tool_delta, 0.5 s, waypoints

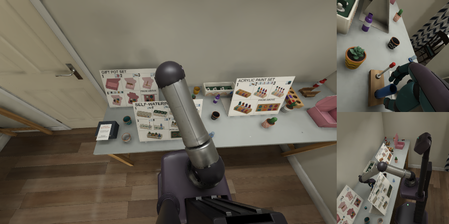R 107 690 532, 0 100 0, 90 0 -43, 38, tips 15 21 124, 24 73 125, 6 73 125, -10 40 66, -21 39 60. Base. Camera 1589, 0 84 55, 100 0 0

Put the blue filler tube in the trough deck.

R500500500500500500482t500509500i500491500m500491500r500500500l500500500
